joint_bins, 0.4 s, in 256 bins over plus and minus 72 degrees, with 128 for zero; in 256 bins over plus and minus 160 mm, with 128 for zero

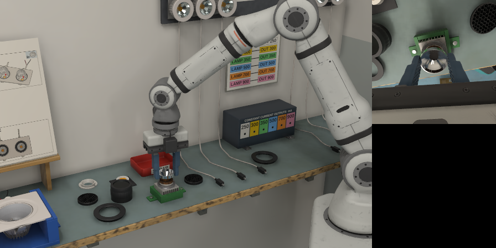R joints -3 24 107 0 50 -124, 561 28 71, 0 0 -100, -79 -61 0, 44. Torso joints 432. Camera 183 1211 724, 24 -89 -38, -96 -27 0

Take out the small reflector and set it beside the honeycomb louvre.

131 127 125 128 132 125 79 128
